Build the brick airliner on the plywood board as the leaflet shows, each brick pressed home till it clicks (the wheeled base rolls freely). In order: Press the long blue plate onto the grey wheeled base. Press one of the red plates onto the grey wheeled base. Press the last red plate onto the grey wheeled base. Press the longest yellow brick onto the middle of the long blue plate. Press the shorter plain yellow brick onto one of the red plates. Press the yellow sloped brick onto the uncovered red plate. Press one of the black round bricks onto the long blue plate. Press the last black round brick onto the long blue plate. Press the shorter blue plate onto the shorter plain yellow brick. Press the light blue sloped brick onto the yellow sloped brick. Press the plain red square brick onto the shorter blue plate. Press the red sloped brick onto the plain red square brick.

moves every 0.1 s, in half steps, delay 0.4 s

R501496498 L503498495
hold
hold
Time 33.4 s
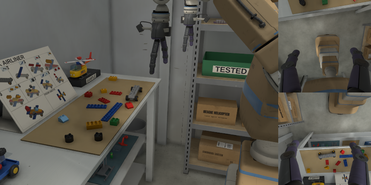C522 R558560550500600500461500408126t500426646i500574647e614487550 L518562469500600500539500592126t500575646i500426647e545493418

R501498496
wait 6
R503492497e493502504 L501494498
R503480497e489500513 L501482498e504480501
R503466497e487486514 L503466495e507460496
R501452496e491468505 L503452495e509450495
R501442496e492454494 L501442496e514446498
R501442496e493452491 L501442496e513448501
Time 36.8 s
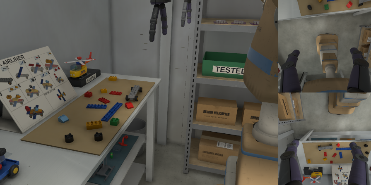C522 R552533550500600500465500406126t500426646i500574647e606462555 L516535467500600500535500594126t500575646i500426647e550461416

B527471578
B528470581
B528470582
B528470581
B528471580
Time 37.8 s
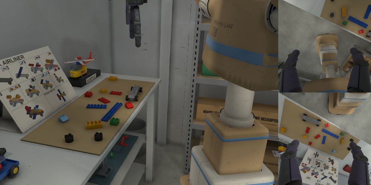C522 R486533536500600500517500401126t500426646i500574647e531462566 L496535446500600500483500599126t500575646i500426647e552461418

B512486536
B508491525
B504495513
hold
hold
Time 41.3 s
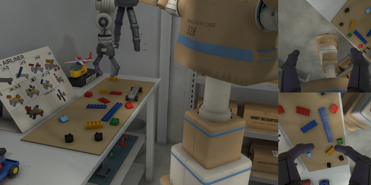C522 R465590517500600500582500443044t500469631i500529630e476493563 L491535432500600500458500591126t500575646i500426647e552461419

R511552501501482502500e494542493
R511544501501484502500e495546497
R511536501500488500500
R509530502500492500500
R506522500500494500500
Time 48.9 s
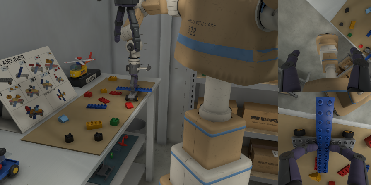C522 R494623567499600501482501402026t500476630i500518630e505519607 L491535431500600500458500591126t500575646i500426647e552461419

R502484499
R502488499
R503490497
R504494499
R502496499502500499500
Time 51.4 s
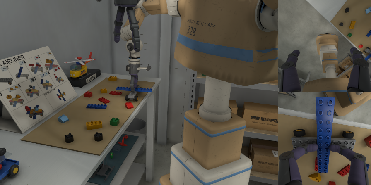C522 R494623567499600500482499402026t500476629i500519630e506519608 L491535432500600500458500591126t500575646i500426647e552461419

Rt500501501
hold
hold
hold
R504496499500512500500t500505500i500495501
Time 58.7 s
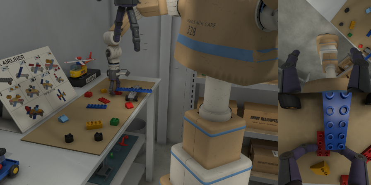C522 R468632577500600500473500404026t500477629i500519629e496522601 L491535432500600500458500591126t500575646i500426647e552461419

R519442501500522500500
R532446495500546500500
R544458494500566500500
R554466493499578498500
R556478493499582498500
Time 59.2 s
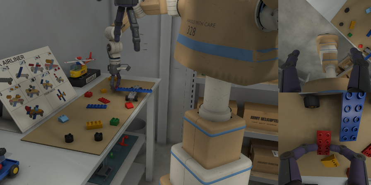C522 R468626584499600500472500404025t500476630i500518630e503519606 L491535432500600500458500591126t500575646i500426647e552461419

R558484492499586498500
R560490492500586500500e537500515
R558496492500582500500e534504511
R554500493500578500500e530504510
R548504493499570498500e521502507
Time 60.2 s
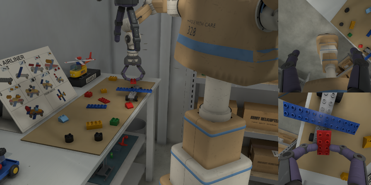C522 R493616581500600500400500501025t500476630i500518630e522516616 L491535432500600500458500591126t500575646i500426647e552461419

R504500499
R504500499
hold
hold
R502496499
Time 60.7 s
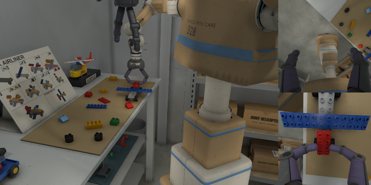C522 R496620581500600500402500518025t500476630i500518630e521516615 L491535432500600500458500591126t500575646i500426647e552461419

hold
R500498500498500501500
R498500499496500501500
R498500499
R499500498498500501500
R501502498
R503502497
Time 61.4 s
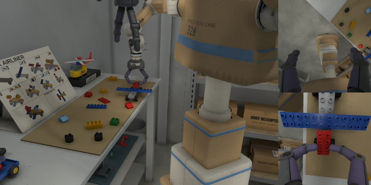C522 R496620581500600500402500518025t500476630i500518630e521516615 L491535432500600500458500591126t500575646i500426647e552461419

R501502498
R501502498
hold
R504502499
R502502499
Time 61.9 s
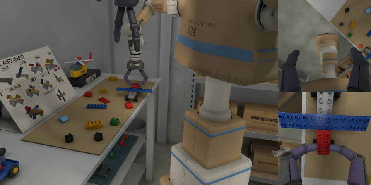C522 R496622581500600498402500518025t500476630i500518630e521516615 L491535432500600500458500591126t500575646i500426647e552461419

R502502499
hold
hold
R502498499t500506497i500491496
R502496499t500502499i500497499
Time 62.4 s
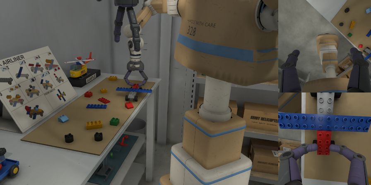C522 R496623581500600498402500518025t500476630i500518630e520517615 L491535432500600500458500591126t500575646i500426647e552461419

R502494499t500499500i500501500
Rt500497500i500503500
R502490499t500495500i500505500
R502486499t500498500i500506500
R504484499i500505500
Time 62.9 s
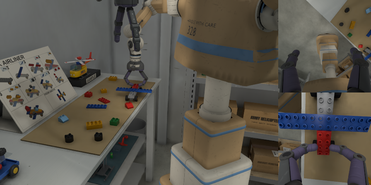C522 R496623581500600498402500518025t500476630i500518630e520517615 L491535432500600500458500591126t500575646i500426647e552461419

R501484498
Rt500501500
hold
hold
hold
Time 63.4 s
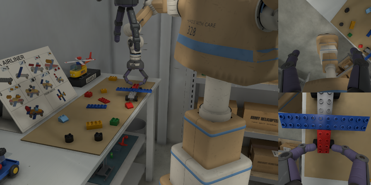C522 R496621581500600498402500518034t500473630i500524630e522516616 L491535432500600500458500591126t500575646i500426647e552461419

R504496499500486500500t500505500i500495500
R503498497500470500500
R503498495502452499500i500495500
R503498495502436501500t500502500i500495500
R503498495502428501500t500502500i500495500
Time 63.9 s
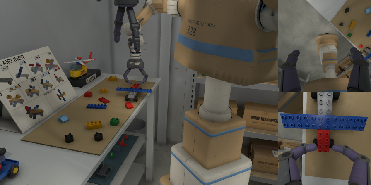C522 R496620581500600498401500517035t500474630i500525631e522516616 L491535432500600500458500591126t500575646i500426647e552461419

R502498493501430502500t500502500i500495500
R502498493501444502500t500503500i500495500
R503498495501458502500t500504500i500495500
R503502497500478500500t500504500i500495500
R504506499t500504500i500495500
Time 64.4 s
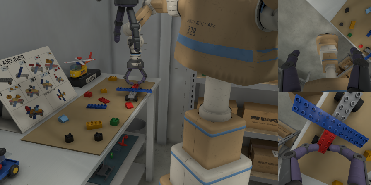C522 R496620580500600499406500466021t500480630i500518631e520516615 L491535432500600500458500591126t500575646i500426647e552461419

R504508501t500504500i500495500
R502508499t500503500i500495500
R502512499t500503501i500496501
R502516501t500503501i500497501
R502518501i500498502
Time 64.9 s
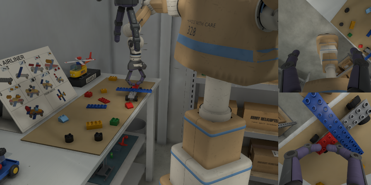C522 R496621579500600499418500443008t500485629i500510630e518516615 L491535432500600500458500591126t500575646i500426647e552461419

R501518502t500502503
R501516502
R501514502
R499504502
R499492502t500501504
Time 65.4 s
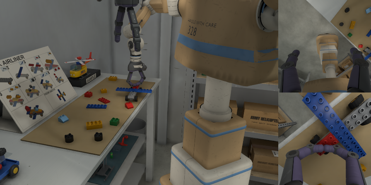C522 R496623579500600499418500443000t500491627i500504628e517516614 L491535431500600500458500591126t500575646i500426647e552461420

R498484501t500502503
R502480499t500504501
R506482498t500503497i500494496
Rt500509493i500483489
Rt500515488i500475480
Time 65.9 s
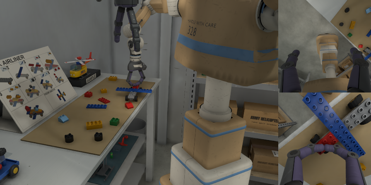C522 R496622579500600499418500443000t500492630i500506631e518516614 L491535432500600500458500591126t500575646i500426647e552462420

Rt500516487i500475479
Rt500516488i500476480
Rt500513490i500478483
R494494493t500509492i500483486
R483492484500498500500t500496497i500500495
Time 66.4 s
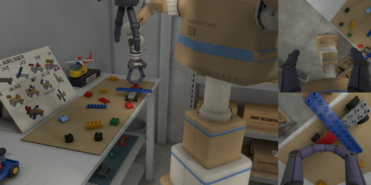C522 R496619579500600499418500443000t500494629i500504630e519515615 L491535432500600500458500591126t500575646i500426647e552461419

R463488471500494500500t500478501i500522501
R442486456500492500500t500476502i500528502
R424484444502492499500t500479503i500527503
R412482435502492501500i500515501
R406484430501492502500i500506500e407500434
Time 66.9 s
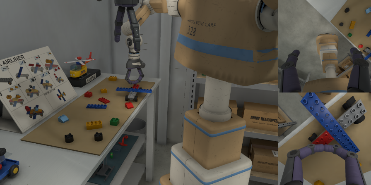C522 R493619577500600499418500442000t500491627i500504628e517516614 L491535432500600500458500591126t500575646i500426647e552461419

R406488428500490500500t500500501i500501500
R414498435500490500500t500501500
R426512442501492502500t500502499
R445522457501494502500i500499500
R471528477499496502500
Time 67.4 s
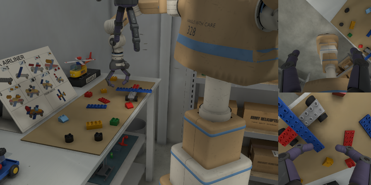C522 R471616561500600500423500436050t500466631i500533631e497518602 L491535432500600500458500591126t500575646i500426647e552461419

R492524494i500499500
R502512499i500499500
R502500499
hold
hold
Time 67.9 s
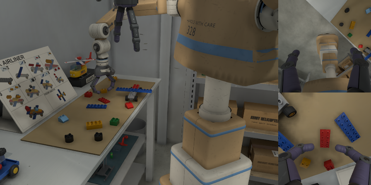C522 R456621550500600500427500432047t500468630i500532631e483520586 L491535432500600500458500591126t500575646i500426647e552461419

R502508499
R502522499
R502534499502500499500
R502538499
R502534499
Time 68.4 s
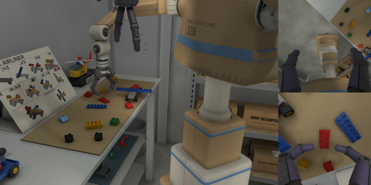C522 R456622550500600499427499432047t500468630i500531631e483521586 L491535432500600500458500591126t500575646i500426647e552461419

R502526499
R504512499
hold
Rt500500501i500499500
Rt500502500i500495499
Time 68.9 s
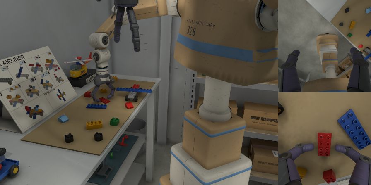C522 R456632550500600500427500432047t500468630i500531631e482525582 L491535432500600500458500591126t500575646i500426647e552461419

Rt500505500i500491498
Rt500508498i500487497
R502496499500498500500t500508498i500489497
R504480499500492500500t500507498i500492498
R506462500501480502500t500506499i500494499e500476508
R516452500501460502500
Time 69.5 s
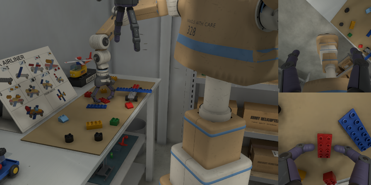C522 R456633550500600500427500432040t500470629i500527629e482526582 L491535432500600500458500591126t500575646i500426647e552461419

R528452503500440500500t500506499i500492498
R541462505499428498500t500507498i500490497
R549470505500420500500
R553476504500418500500t500508497i500489496
R557482505500418500500
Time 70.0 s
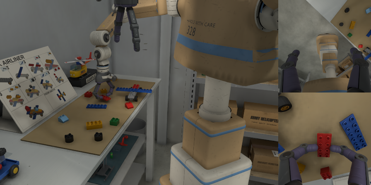C522 R457627550499600500439500421026t500477629i500520628e482522584 L491535432500600500458500591126t500575646i500426647e552461419

R560488506501416498500i500488495e513490517
R560492506502416499500
R559492504500416500500
R560496506499418498500
R557498505499416498500
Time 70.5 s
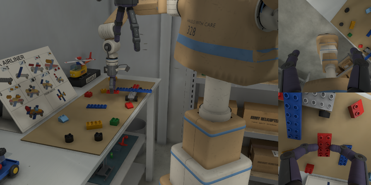C522 R469620552499600500506500400025t500478630i500520630e488518592 L491535432500600500458500591126t500575646i500426647e552461419

R553498504500416500500
R545498504500422500500
R534498503500432500500
R523500502500448500500
R513498501502466499500
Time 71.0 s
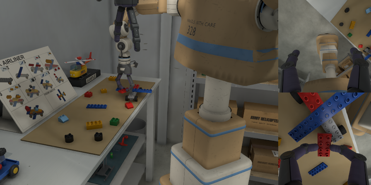C522 R484619554500600500573500432025t500478630i500519630e492518597 L491535432500600500458500591126t500575646i500426647e552461419

R506500500502482499500
R504502499500494500500
hold
R502500499
hold
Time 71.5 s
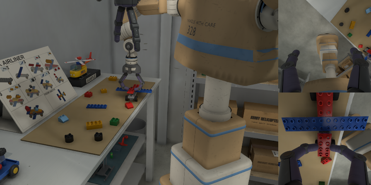C522 R492619555500600500598500480025t500478630i500519630e494519599 L491535432500600500458500591126t500575646i500426647e552461419

hold
hold
R506502498
R508506498501498502500
R506506500
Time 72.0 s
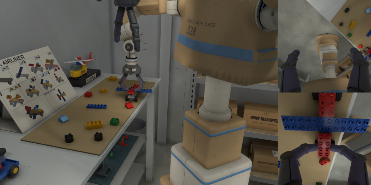C522 R492620555500600500598500482025t500478630i500519630e494519599 L491535432500600500458500591126t500575646i500426647e552461419

R504504501i500488493
R502502501
R502500499
R502500499
R502502499
R502502499
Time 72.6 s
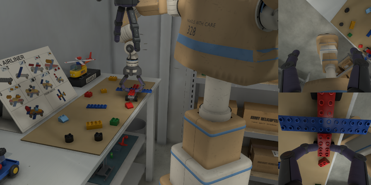C522 R492622555500600500599500483025t500478630i500519630e494520599 L491535432500600500458500591126t500575646i500426647e552461419

R502502499
hold
R502502499
hold
hold
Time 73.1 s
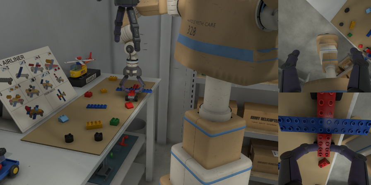C522 R492623555500600500599500483026t500477630i500519629e494520599 L491535432500600500458500591126t500575646i500426647e552461419

R504500499t500506498i500490496
R504496499t500502500i500496499
Rt500499500i500501500
R502496499t500497500i500503500
R502492499t500496500i500504500
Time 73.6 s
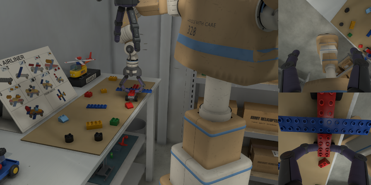C522 R492623555500600500599500483026t500478630i500520629e494520599 L491535432500600500458500591126t500575646i500426647e552461419

R502486499t500497500i500504500
R504484499t500499500i500503501
R504486499i500502501
R502490499
hold
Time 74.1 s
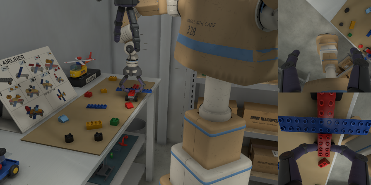C522 R492622555500600500599500483030t500475630i500522629e494520599 L491535432500600500458500591126t500575646i500426647e552461419

Ri500501500
hold
R504496499500502500500t500506500i500495500
R504496499500514500500i500495500
R502498499500530500500
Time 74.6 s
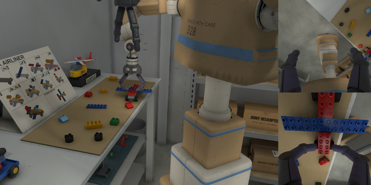C522 R492620555500600500599500483035t500474630i500525630e494519599 L491535432500600500458500591126t500575646i500426647e552461419

R501498498500550500500t500502500i500495500
R501498498500564500500t500502500i500495500
R502498499500572500500t500502500i500495500
R502500499500570500500t500503500i500495500
R501498498500558500500t500504500i500495500
R501498498500542500500t500504500i500495500
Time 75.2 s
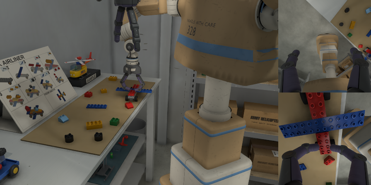C522 R492620555500600500590500457022t500480630i500519630e494520599 L491535432500600500458500591126t500575646i500426647e552461419

R504502499500522500500t500504500i500495500
R504506499t500504500i500495500
R502506499t500504500i500495500
R502510499i500496501
R504514499t500503501i500496501
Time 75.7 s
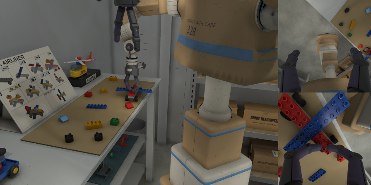C522 R492621555500600500558500419010t500485630i500512630e494520599 L491535432500600500458500591126t500575646i500426647e552461419

R504516501
R504518501t500502502
R505520503
Rt500501503
R507516502t500496503i500502502
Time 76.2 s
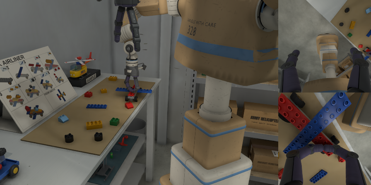C522 R492622555500600500557500418000t500491628i500504628e494521599 L491535431500600500458500591126t500575646i500426647e552461419

R506506500t500502500i500493497
R507494502t500508496i500485490
R506484500t500513493i500479485
R504478499t500514492i500479484
R503482497t500514491i500478483
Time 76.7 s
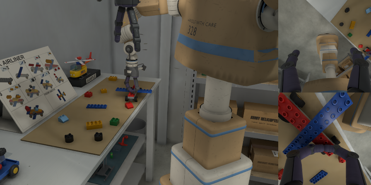C522 R492623555500600500557500418000t500491626i500504627e494521599 L491535431500600500458500591126t500575646i500426647e552461419

Rt500515490i500477482
hold
R502496499t500515490i500476481
Rt500515490
Rt500513491i500479483
